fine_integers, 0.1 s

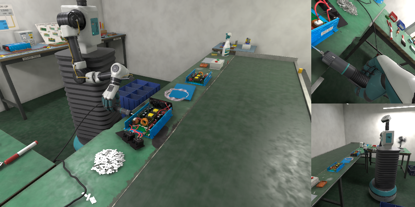R 371 -368 21, 1 7 -100, -21 -98 -7, 33, tips 15 19 124, 21 67 126, 5 67 126, -13 67 122, -28 63 109. Base. Camera 864 -1184 556, -25 84 -48, 96 28 0
37063,-36848,2145,-30568,3244,-95,3288,1501,1883,12448,2094,6660,12580,460,6681,12579,-1251,6671,12169,-2751,6331,10877,0,0,0

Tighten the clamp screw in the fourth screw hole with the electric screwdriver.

37058,-36846,2297,-30566,3265,-106,1781,1436,4910,11551,2045,5099,12092,451,5961,12288,-1188,6161,12041,-2720,6084,10823,-11,-16,-1
